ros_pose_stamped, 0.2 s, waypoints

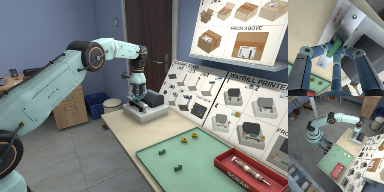R 595 213 111, -8 2 -100, 99 -10 -8, 8, tips 0 -18 147, 5 6 145, -7 6 144. Base. Camera 32 -499 488, 60 70 -37, 75 -67 -5
pose: {position: {x: 0.5952, y: 0.2127, z: 0.1109}, orientation: {x: -0.740, y: -0.671, z: 0.021, w: 0.035}}
gripper: {position: 0.0077}
thumb: {thumb_x: 0.0000, thumb_y: -0.0183, thumb_z: 0.1466}
index: {index_x: 0.0048, index_y: 0.0064, index_z: 0.1453}
middle: {middle_x: -0.0067, middle_y: 0.0064, middle_z: 0.1439}
base: {forward: 0.0000, left: 0.0000, turn_left: 0.000}

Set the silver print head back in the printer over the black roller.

pose: {position: {x: 0.5951, y: 0.2126, z: 0.1063}, orientation: {x: -0.740, y: -0.671, z: 0.021, w: 0.034}}
gripper: {position: 0.0000}
thumb: {thumb_x: 0.0000, thumb_y: -0.0037, thumb_z: 0.1396}
index: {index_x: -0.0082, index_y: -0.0066, index_z: 0.1354}
middle: {middle_x: 0.0047, middle_y: -0.0024, middle_z: 0.1362}
